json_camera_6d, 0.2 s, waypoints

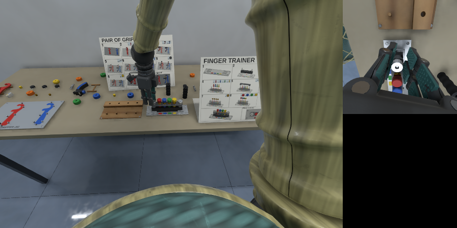R -110 -71 674, -1 69 72, 25 -70 67, 24. Base. Head -17 46. Camera 511, 0 -70 -72
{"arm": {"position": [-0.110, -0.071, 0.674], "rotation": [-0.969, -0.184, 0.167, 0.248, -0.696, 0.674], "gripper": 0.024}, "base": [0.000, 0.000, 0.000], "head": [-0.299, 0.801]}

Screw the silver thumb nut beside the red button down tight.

{"arm": {"position": [-0.105, -0.077, 0.680], "rotation": [-0.741, -0.488, 0.461, 0.671, -0.532, 0.516], "gripper": 0.020}, "base": [0.000, 0.000, 0.000], "head": [-0.298, 0.801]}
